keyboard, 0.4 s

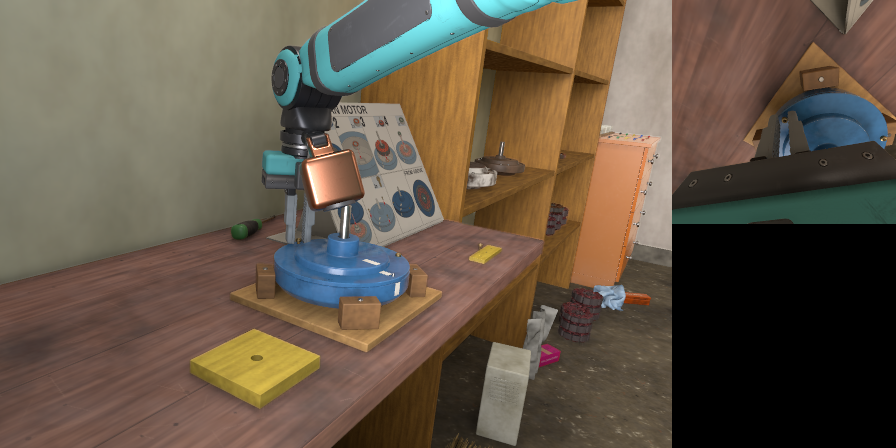R -40 221 752, -1 100 0, 97 1 26, 13. Camera 297, 2 26 97, 100 -7 0

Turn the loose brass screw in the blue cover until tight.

> d1 w1 e21 x13
